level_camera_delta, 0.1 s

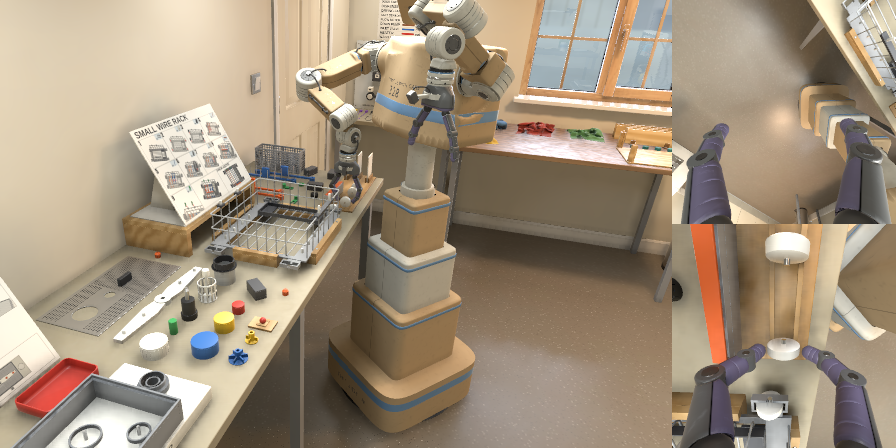R 59 683 1645, 0 100 0, 95 0 -30, 42, tips 0 -30 146, 0 29 147. L 240 328 1124, 0 100 0, -54 0 84, 126, tips 0 75 146, 0 -74 147. Base. Camera 725, 1 43 90, 100 -3 0

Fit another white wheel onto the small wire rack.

R500500500500500500501t500500500i500500500 L500500500 B500500500
